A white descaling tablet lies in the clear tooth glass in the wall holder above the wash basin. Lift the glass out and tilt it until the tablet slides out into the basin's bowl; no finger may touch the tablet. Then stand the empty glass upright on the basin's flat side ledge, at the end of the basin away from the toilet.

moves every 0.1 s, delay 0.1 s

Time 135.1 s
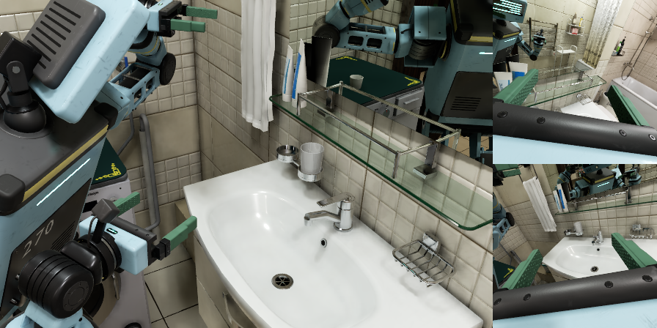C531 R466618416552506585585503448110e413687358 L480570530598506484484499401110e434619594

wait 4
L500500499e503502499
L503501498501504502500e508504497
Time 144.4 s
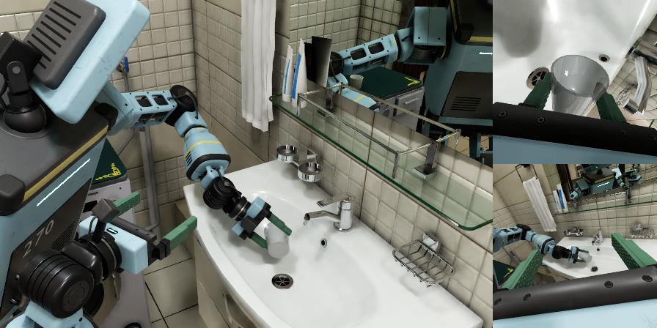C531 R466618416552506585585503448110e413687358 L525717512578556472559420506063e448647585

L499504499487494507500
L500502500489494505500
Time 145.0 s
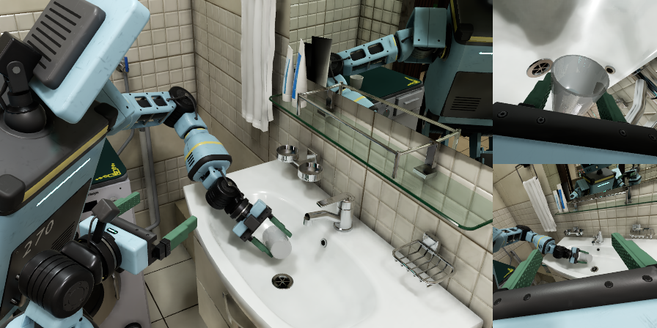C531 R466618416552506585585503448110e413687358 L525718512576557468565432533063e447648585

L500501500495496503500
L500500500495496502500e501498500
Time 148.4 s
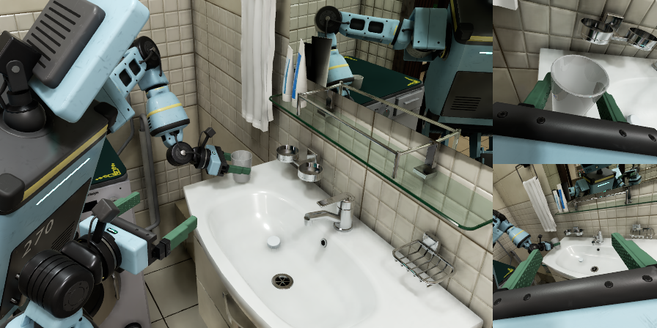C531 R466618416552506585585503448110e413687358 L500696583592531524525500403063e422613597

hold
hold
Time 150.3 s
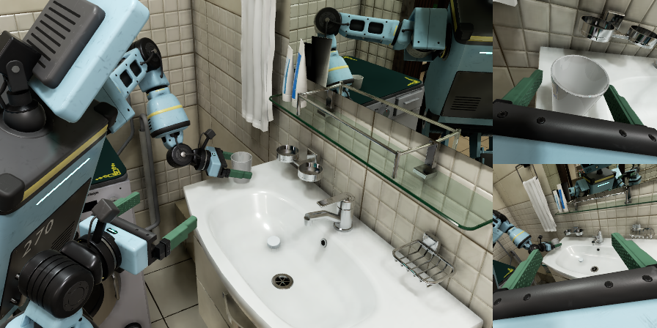C531 R466618416552506585585503448110e413687358 L500697583592531524525500403097e422614597

L493476499501500499500
L492465498501500497504
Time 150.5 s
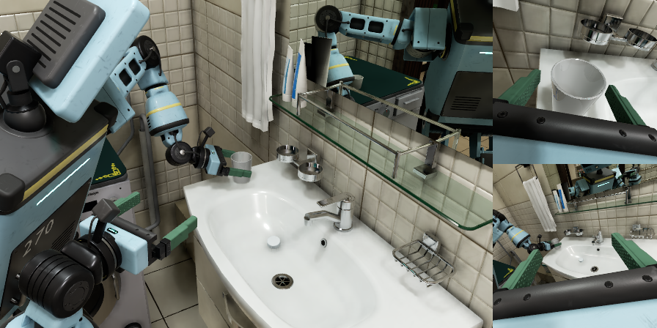C531 R466618416552506585585503448110e413687358 L499693582592531524525500403103e419610597

L492457498501500495500
L494453498502500493500
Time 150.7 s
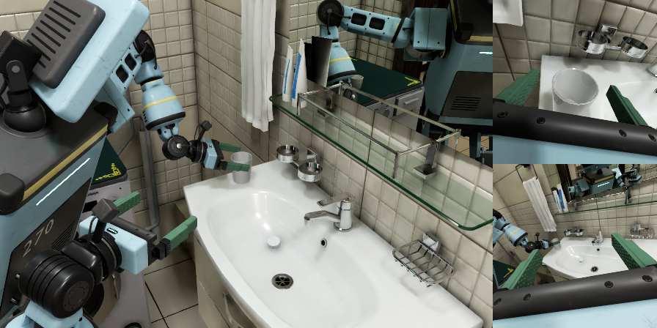C531 R466618416552506585585503448110e413687358 L497685582593528524525500403107e415603596

L495455499502500492500
L497460499501500492500e478480495
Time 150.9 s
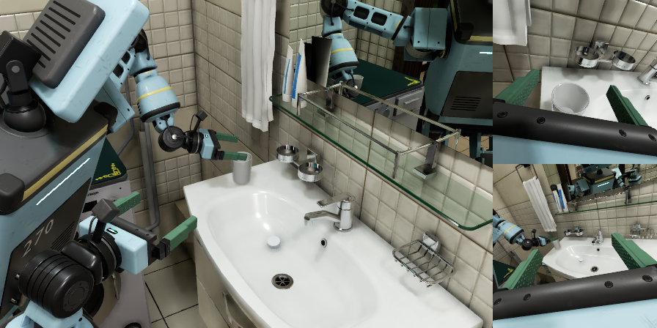C531 R466618416552506585585503448110e413687358 L496677582594524525525500403107e413600595

L498470500501500494500
L498480500501500496500
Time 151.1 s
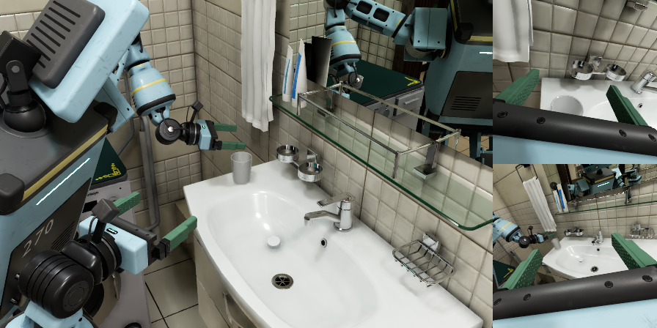C531 R466618416552506585585503448110e413687358 L495668581595518525525500403107e408595594

L499489500
hold
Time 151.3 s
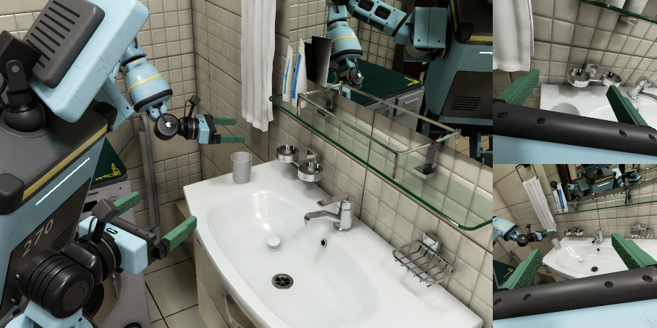C531 R466618416552506585585503448110e413687358 L495663581596515525525500403107e405593593

hold
hold
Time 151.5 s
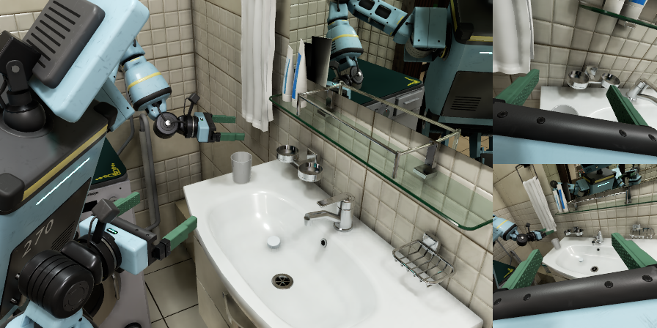C531 R466618416552506585585503448110e413687358 L495662581596515525525500403107e405592593

hold
hold
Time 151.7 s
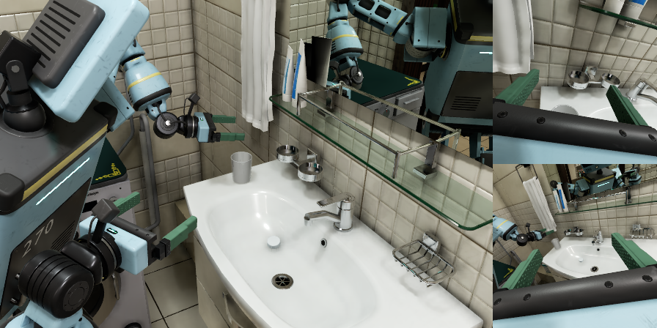C531 R466618416552506585585503448110e413687358 L495662581596515525525500403107e405592593

hold
hold
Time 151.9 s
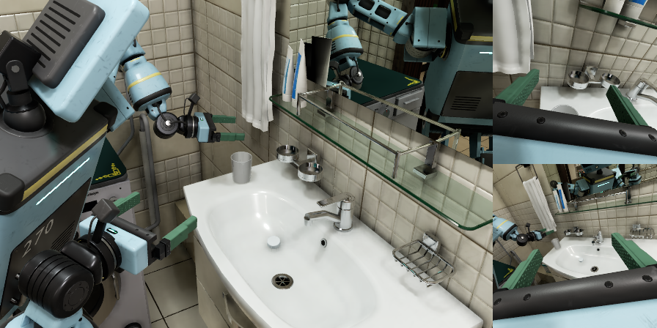C531 R466618416552506585585503448110e413687358 L495662581596515525525500403107e405592593

hold
hold
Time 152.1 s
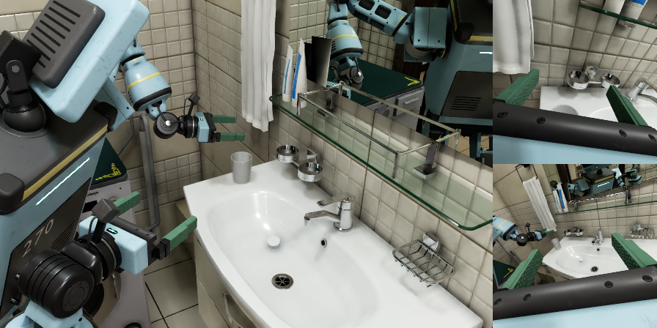C531 R466618416552506585585503448110e413687358 L495662581596515525525500403107e405592593

done
